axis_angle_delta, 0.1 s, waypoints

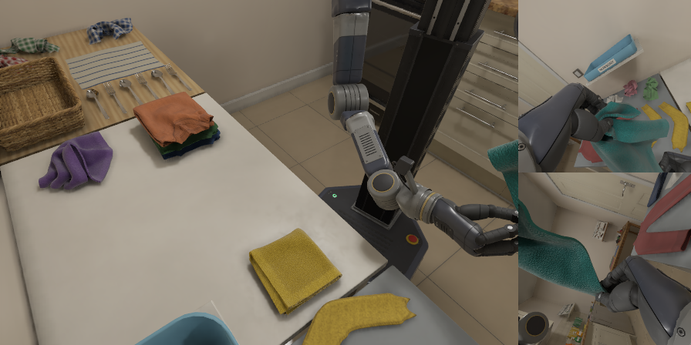R 389 327 979, -46 80 37, 85 52 -7, 0, tips 16 39 125, 22 50 126, 4 46 125, -13 47 121, -28 49 110. L 432 310 1232, 36 0 -93, -93 -2 -36, 1, tips 18 -42 122, 22 -59 127, 2 -56 126, -13 -50 122, -27 -50 109. Base. Camera 905 204 1415, -53 -46 -71, -64 76 0

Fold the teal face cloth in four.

right position: 0.0 0.0 0.0; rotation: -0.50 0.86 0.10 0.3; thumb: 0.5 4.5 -2.8; index: -0.4 -2.8 -1.5; middle: 0.1 -1.2 -0.8; ring: 0.0 0.0 0.0; little: 0.1 0.1 0.0
left position: 0.1 -0.1 0.0; rotation: 0.58 0.28 0.77 0.1; gripper: 0.0; thumb: 0.3 -3.7 -2.3; index: -0.2 2.8 -1.4; middle: 0.3 1.6 -0.8; ring: 0.0 0.3 -0.1; little: 0.0 -0.1 0.0
base: 0.0 0.0 0.0
